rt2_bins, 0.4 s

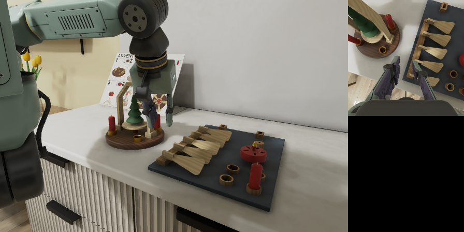R 553 -78 114, 43 8 -90, 16 -99 -1, 30. Base. Camera 101 -291 268, 89 35 -28, 37 -93 2

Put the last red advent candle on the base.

0 108 48 126 127 128 154 190 128 128 128
